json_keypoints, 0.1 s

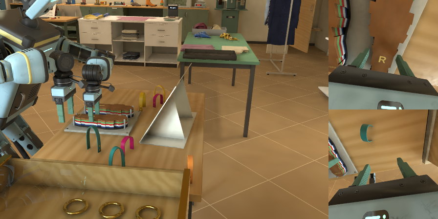R 400 -342 164, 0 0 -100, 0 -100 0, 76. L 416 -78 56, 0 0 -100, 0 -100 0, 76. Base. Camera 902 -1458 636, -11 93 -35, 99 12 2
{"right": {"points": [400.0, -342.5, 283.7, 399.9, -294.0, 164.0, 400.1, -390.0, 163.5]}, "left": {"points": [416.3, -77.4, 176.3, 416.1, -125.6, 56.5, 416.5, -30.0, 56.1]}, "base": [0.0, 0.0, 0.000]}

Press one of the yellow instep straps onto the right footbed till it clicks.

{"right": {"points": [399.9, -342.5, 283.9, 399.9, -293.9, 164.1, 400.1, -389.9, 163.6]}, "left": {"points": [416.4, -76.6, 179.5, 416.0, -125.1, 59.8, 416.4, -29.4, 59.3]}, "base": [0.1, 0.0, 0.000]}
